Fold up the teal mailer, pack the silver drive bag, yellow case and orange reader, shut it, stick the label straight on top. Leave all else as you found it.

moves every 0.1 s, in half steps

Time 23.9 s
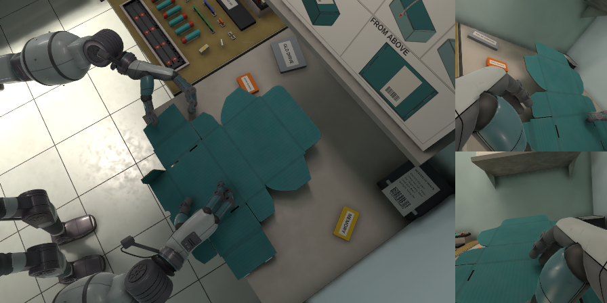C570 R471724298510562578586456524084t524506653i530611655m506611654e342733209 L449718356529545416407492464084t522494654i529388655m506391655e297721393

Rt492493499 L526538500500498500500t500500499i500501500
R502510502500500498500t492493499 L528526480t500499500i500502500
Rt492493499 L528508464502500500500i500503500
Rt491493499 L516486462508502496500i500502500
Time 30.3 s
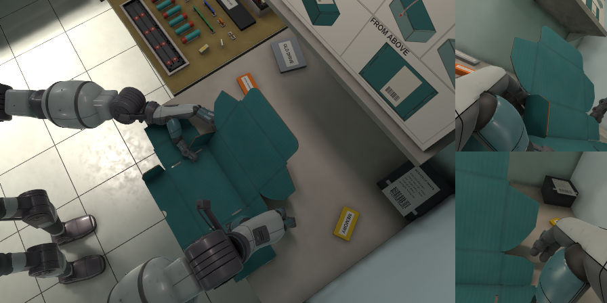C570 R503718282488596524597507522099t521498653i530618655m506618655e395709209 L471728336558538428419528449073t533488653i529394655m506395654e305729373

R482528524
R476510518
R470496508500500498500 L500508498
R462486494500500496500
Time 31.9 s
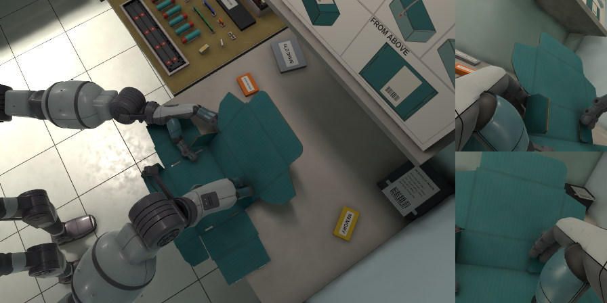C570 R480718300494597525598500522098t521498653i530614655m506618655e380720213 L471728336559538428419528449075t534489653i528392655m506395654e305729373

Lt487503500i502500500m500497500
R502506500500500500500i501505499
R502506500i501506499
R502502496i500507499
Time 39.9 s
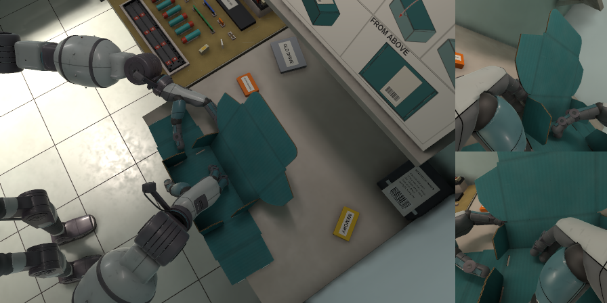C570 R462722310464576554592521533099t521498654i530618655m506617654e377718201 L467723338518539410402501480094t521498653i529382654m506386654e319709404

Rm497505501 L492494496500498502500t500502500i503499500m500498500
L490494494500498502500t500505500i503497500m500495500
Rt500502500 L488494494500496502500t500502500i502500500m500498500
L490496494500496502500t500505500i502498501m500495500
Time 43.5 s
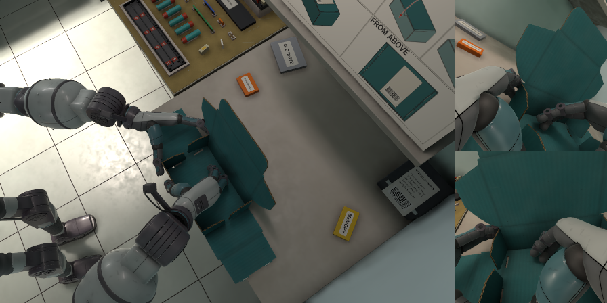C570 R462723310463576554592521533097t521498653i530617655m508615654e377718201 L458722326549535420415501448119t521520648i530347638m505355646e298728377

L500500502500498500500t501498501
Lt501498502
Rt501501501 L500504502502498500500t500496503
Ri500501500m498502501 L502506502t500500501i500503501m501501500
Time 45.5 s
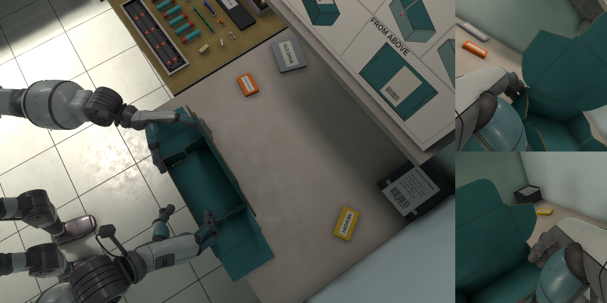C570 R465706281514568572597506476066t522514653i530601654m506602655e351725192 L456722328551535422416502446119t523510651i530362645m506361649e295729375

R530528402514558484500t500510500i500489500m500489500 L488506512
R532530400514558484500t500509500i500489500m500489500 L490504510
R532530400512558484500t500509500i500494500m500490500e408530578 L488504510500496502500t496470502m500518503
R532530404512558484500t500508500i500496500m500495500e432518554 L488504512t496475503i499509504m500517504
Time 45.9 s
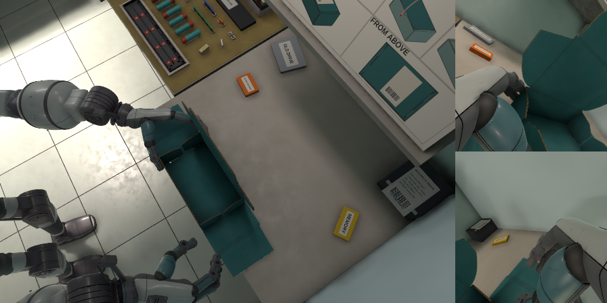C570 R474710259551556565579500438043t522526653i529589654m506589655e329733204 L453722330553535423417501444119t523509652i531361646m507361649e292730374

R528532418512556486500t500502500i500497500m500496500e448512546 L488504510t496480503i499506503m499515504
R522534436512554486500t500503500e462512556 L488504510500498500500t496482502i499504502m499514503
R518544458508536490500i500498500m500497500e478504518 L492506508t496485502i500502501m499513503
R518556472t500499500i501500500m500499500e492494474 Lt496483502i500503501
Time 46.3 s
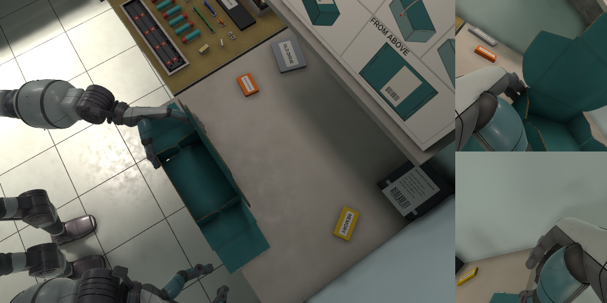C570 R478716246572547551557501418037t522529653i529587654m506586655e321734210 L452722331554535423418502443119t523510652i530360646m507361650e289730374

R518564482t500501500m500501500e500488454 L500504502500498502500t496471502i499510503m500517502
R512572494500502500500i500499500m500501500e498490464 Lt497469502
R506574502i500499500e492498492 Lt497467503i499511504m500519503
R506570506e490504514
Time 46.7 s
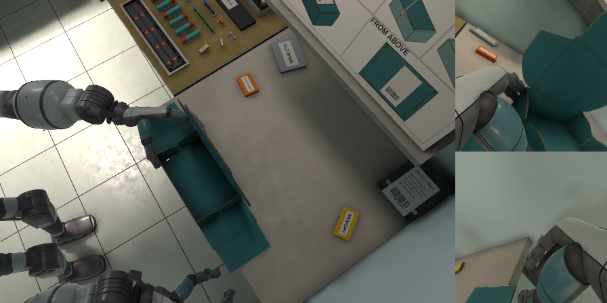C570 R482733244573546550556500417036t522529653i530586654m506586655e320733203 L451722332554535424418501442119t522509652i530361646m507361650e289730373

R504546504
R502518502
hold
hold
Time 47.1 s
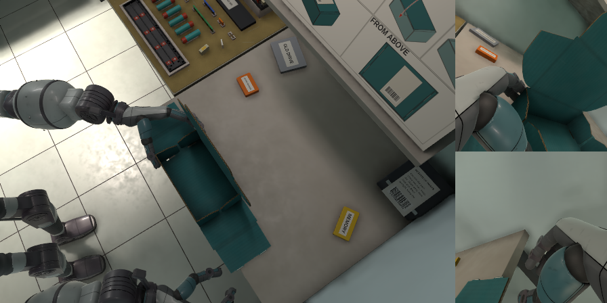C570 R482737244574546549556500417036t522530653i530586654m506586655e319733206 L451722332554535424418501442119t522509652i530361647m507361650e289730373

R518498510 L502506500
R534496518e540502502 Lt497467502i499509503
R534484520502502504500e548498494
R524470514508502506500e542496492
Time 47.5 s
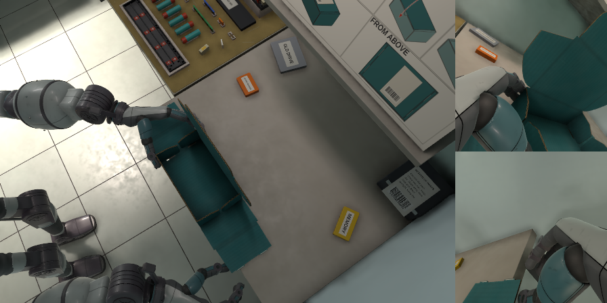C570 R488734248573547550555502417036t522530653i530586654m506586655e325733206 L452722332554535424418501442119t523509652i530361646m507361650e289730373

R512448508514500508500e538494488
R504434506516500514500e540494482
R498428512520498526500e558490480 Lt496473502i500507502m499516503
R494430522522494536500e576486484 Lt496478502i500505502m499515503
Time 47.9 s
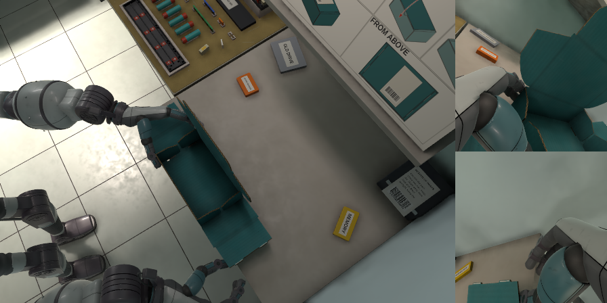C570 R488720250566549557554521418036t521530653i530586654m506586655e335732203 L451722332555535424419502442119t523508652i530360646m507360650e289730373

R492432528524492542500e590484496 Lt496482502i500505502m499514503
R490438530522492542500e592484508 Lt495484502i500504502m499515503
R494462520512494528500 Lt495486502
R498486510t501499500 Lt495481502i500505502m500517503
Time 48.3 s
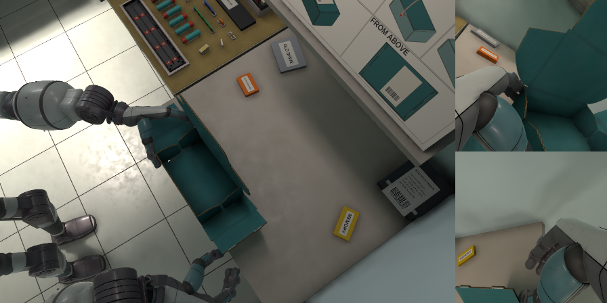C570 R485710255552555565549543425035t521531653i530586654m506586655e351729204 L452722332555535424419502442119t523509652i530359646m507360650e289730372

Lt496469502i500511504m500520503
Lt496467502i500512504m499521503
Rt501498500
hold
Rt501497501 Lt497484502i500506502m500511502
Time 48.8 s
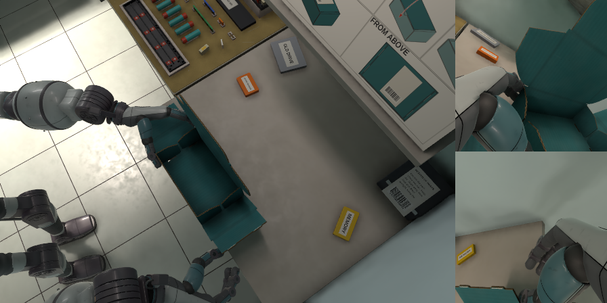C570 R485710256551555566550543425035t521531653i530586654m506586655e352729204 L452722332555535424419502442119t523508652i530360646m507360650e289730372

Lt500500499i500499500m500500501
R498496512504498506500 Lt500501500m500499500
R492488534508494518500t501498500
R488482552510490526500t501498500
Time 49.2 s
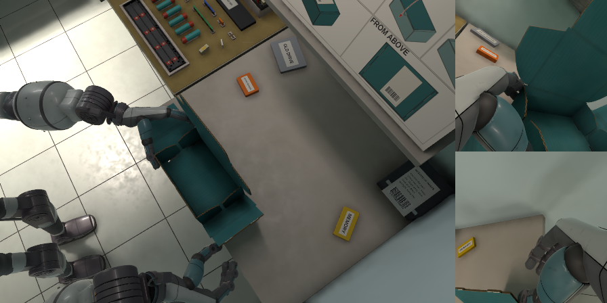C570 R484709259547556568548549427036t522530653i530586654m506586655e355729206 L452723332555535424419501442119t524512651i530357645m507357650e289730372

R488480558510488528500 Lm500502500
R490484560508488528500 Lt499496500m500503500
R492490560506488526500e560484534 Lt498495500i500503500
R496496560504486524500 Lt498494501i500504501m500504501
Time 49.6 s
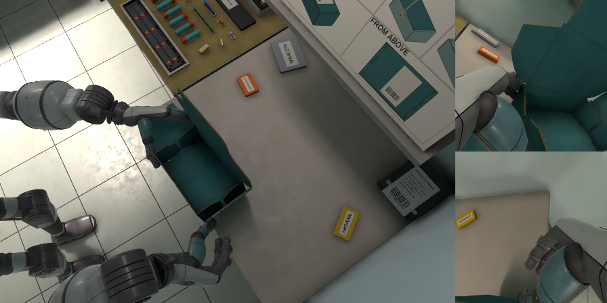C570 R481706271529559576543562435035t523530653i530586654m506586655e367726214 L452723332555536424419501441119t524512651i529356644m507357649e289730372

R498500564502484522500
R500502554500488518500t499497501 Lt497507498i501501501m498506501
R500504530t498496501 Lt497506498i502503502
Rt497493501 Lt498505498
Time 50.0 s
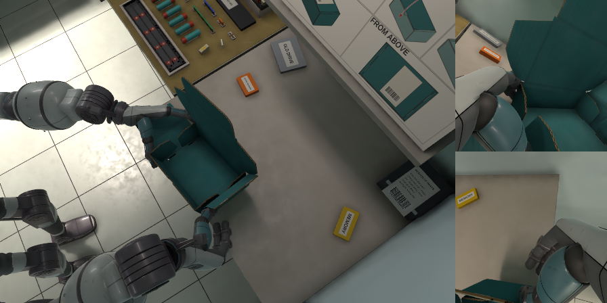C570 R481705280516560578540569439031t524535653i530586654m506586655e375724220 L452723333556535425420501441119t522517649i528352642m506358648e288731372

R498504508t497491501 Lt500499500m500503501
Rt497490501 Li502505503m500502501
Rt497489501
R504504500498500496500t497488501
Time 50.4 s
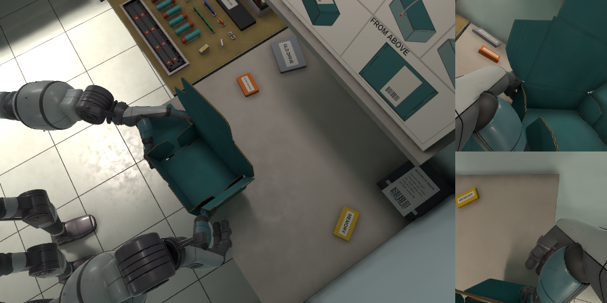C570 R481706281516560578540568439032t522534652i530586654m506586655e375724220 L451723332555535424419501441119t521520647i529353642m506359649e288730372

R514504486498500490500t497487502
R522502474498500486500 Lt502496502i501504502
R524502468498500484500t498490501
R524504468498502482500t499494500
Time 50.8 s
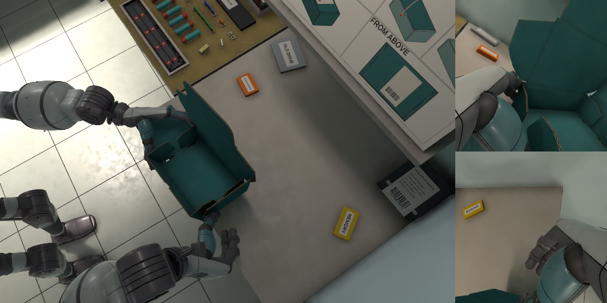C570 R485706275522560577547563438043t520523654i530586654m506586655e374724216 L452723331555535424419501442119t523521648i530354643m506359649e289730373

R526506468498502484500t500498500
R526508468496504484500t500501500
R524514468496504484500t501503500 Li499503502
R522518470494504486500t501504500
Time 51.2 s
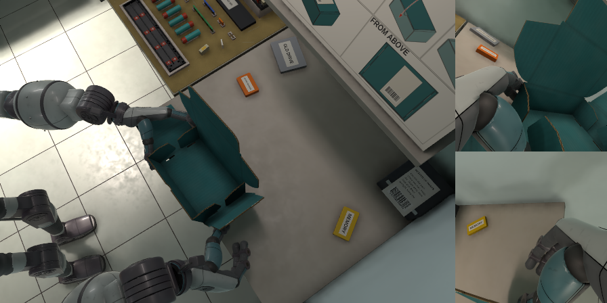C570 R491708268530559575553555436042t520524654i530586654m506586655e370725211 L452723332554536424418501442119t523520648i529355643m506359649e289730373

R524516470494506486500t501504500e486502478
R520514478494506488500t501504499 Le500496508
R508508488t501504499
R502500498
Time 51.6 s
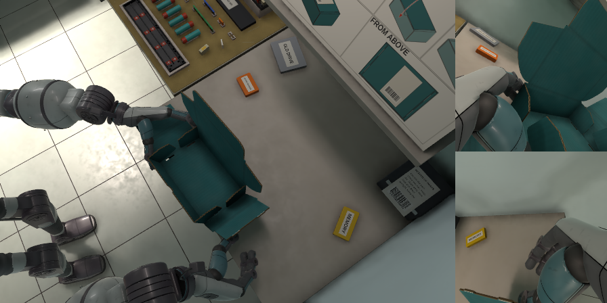C570 R495710264536559572555550433037t521529653i530586654m506586655e367725207 L452723332554536424418501442119t523520648i529355644m506359649e289730374

hold
hold
L500504500502500498500
L500508500502500496500
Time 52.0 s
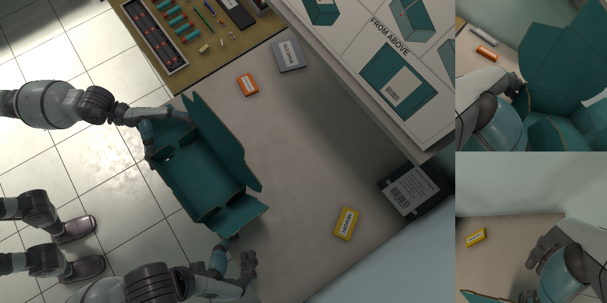C570 R495710264536559572554550432036t521530653i530586654m506586655e367725207 L452723332555536424418502442119t523520648i529355644m506359649e289730374

L498510500504500494500t499495501i499502500
L498510500504500494500
L500512498504500496500
L500512498502500496500
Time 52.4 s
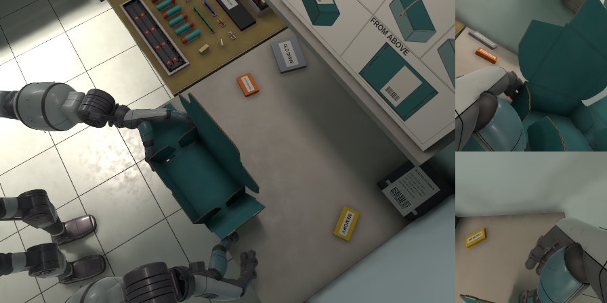C570 R495710264536559572554550432036t521530653i530586654m506586655e367725207 L452725332556536425419507442119t523519648i529355643m506359649e288730374

Rt501500501
L500504500
hold
hold
Rt500500499 Lt500495502
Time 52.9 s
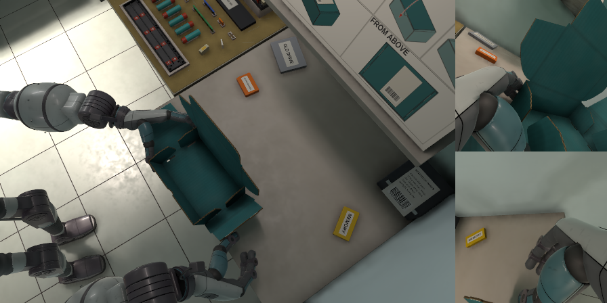C570 R495710264536559572554550432036t522530654i530586654m506586655e367725207 L452726331557535425419508442119t523520648i529355643m506359649e287730374

Lt500493503i499503502m500502500
hold
Lt501493502
hold
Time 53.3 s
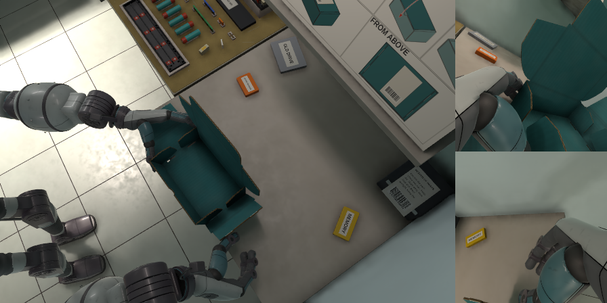C570 R495710264536559572554550432036t522530653i530586654m506586655e367725208 L451726331556535425419508442119t523518649i528355643m506359649e287730374

L500500500500500500500
hold
Rt499499501
Lt500493502
Lt500488503i500505502m500503500
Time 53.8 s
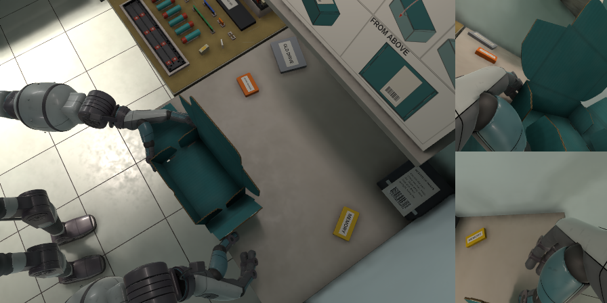C570 R495710264536559572554550432037t521529654i530586654m506586655e367725207 L451726331556535425419508442119t523517649i528354643m506359649e287730374

Li500506502
Lt500489503
Rt501500499 Lm500504501
hold
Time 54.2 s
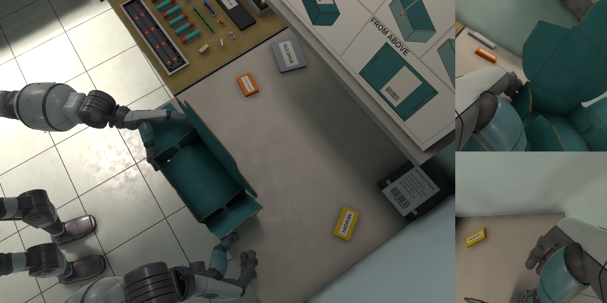C570 R495710264536559572554550432036t521530653i530586654m506586655e367725207 L451726331556535425419508442119t523513650i528357644m506359648e287730374

hold
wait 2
Lt501496501i499502501
Lt501497501i499501501m500503501
Lt500498501m500502501
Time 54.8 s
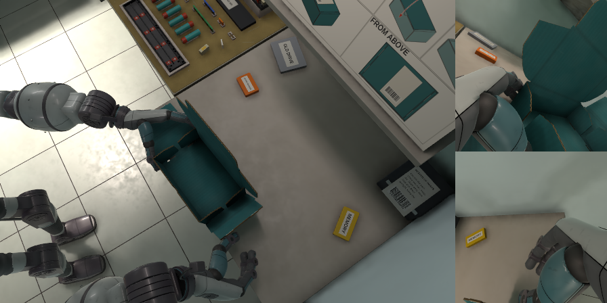C570 R495710264536559572554550432036t522530653i530586654m506586655e367725208 L451726332556535425419508442119t524514650i528356644m506359648e287730374

Rt499500501 Li500501501
Lt499497501
Lt500497501
hold
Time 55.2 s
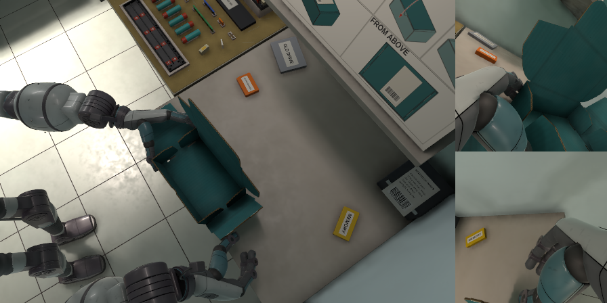C570 R495710264536559572554550432036t521530654i530586654m506586655e367725207 L451726332556535425419508442119t523516649i528355644m506359649e287730374

Lt500497501
Li500502501
R496498506502498502500
R484488524506498510500t501500500
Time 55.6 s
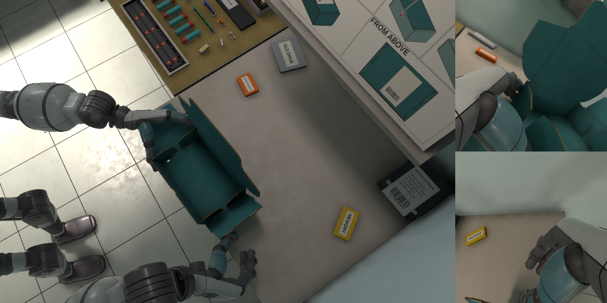C570 R494710265534559573554551433036t521530654i530586654m506586655e368725208 L451726331556535425419508442119t523517649i528355644m506359649e287730374

R474478544508498518500
R472478558508494522500t501499499
R474486560506488526500
R476492560502484528500
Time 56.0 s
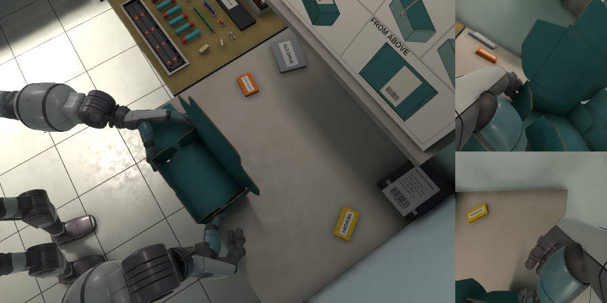C570 R487706278520559578548564439036t522530653i530586654m506586655e374724216 L451726332557535425419508442119t523517649i528355644m506359649e287730374

R480496556500484526500t500499500
R488500536500490516500
hold
hold
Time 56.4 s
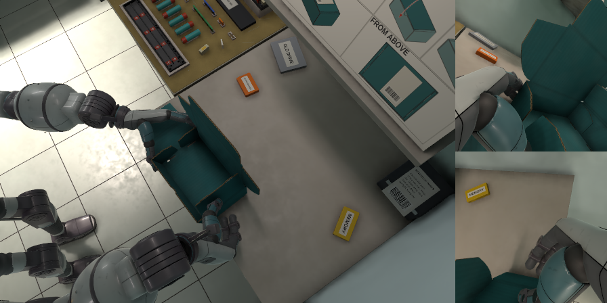C570 R485706284510561579545568442035t522531653i530586654m506586655e380721221 L451726332557535426419508442119t523517649i528355644m506359649e287730374

Rt499497501
R502504504
R512518516502496504500 L502502500
R516528528502494508500
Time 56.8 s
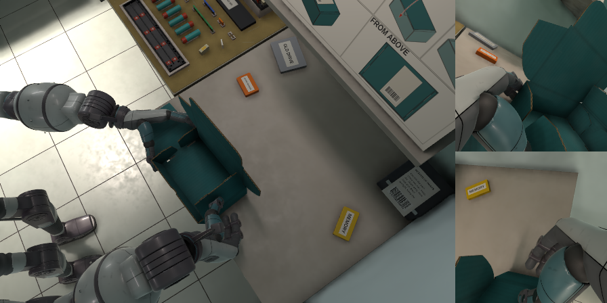C570 R486708286507560580545569444036t521530653i530586654m506586655e380721222 L451726332557535426419508442119t523517649i528355644m506359649e287730374

R504520534498496504500e510496508
R488508532490498494500e500502500
R482504526478498486500e498502490
R484506522468498480500
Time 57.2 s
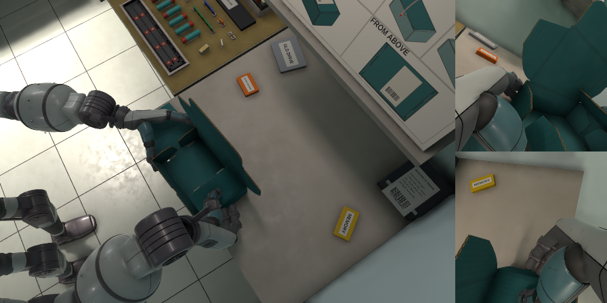C570 R484710291509568573549560437036t522530653i530586654m506586655e382721222 L451726332557535426419508442119t523517649i528355644m506359649e287730374

R488510516460498474500
R490514514458496472500
R492518514456496472500t499498500
R492524514458498474500
